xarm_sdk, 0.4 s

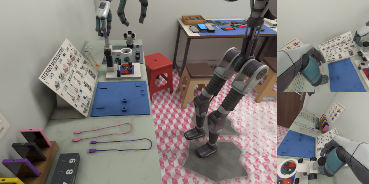R 746 -322 1094, 0 -1 -100, 65 76 -1, 38, tips 21 28 154, 34 87 155, 9 87 155. L 659 -28 1244, 0 0 -100, -100 -1 0, 47, tips 21 -24 153, 34 -92 155, 9 -92 154. Base. Camera 882 694 1478, -24 -72 -65, -95 32 -1
right.set_servo_cartesian([745.7, -322.2, 1094.4, -179.6, 0.6, 139.7])
right.set_gripper_position(274)
right.move_thumb(20.8, 28.2, 153.5)
right.move_index(33.9, 86.7, 154.8)
right.move_middle(8.8, 87.2, 155.0)
left.set_servo_cartesian([658.9, -28.2, 1244.2, -180.0, 0.0, -89.5])
left.set_gripper_position(336)
left.move_thumb(21.2, -24.3, 152.9)
left.move_index(34.0, -92.0, 155.0)
left.move_middle(9.4, -91.7, 154.4)
base.move(0.0, 0.0, 0.0)

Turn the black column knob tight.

right.set_servo_cartesian([747.3, -322.8, 1095.5, -179.8, 0.0, 175.6])
right.move_thumb(20.9, 28.3, 153.5)
right.move_middle(8.8, 87.0, 155.0)
left.set_servo_cartesian([659.6, -28.1, 1246.9, -179.8, 0.0, -89.6])
left.move_thumb(21.0, -24.4, 152.9)
left.move_index(34.0, -92.6, 155.0)
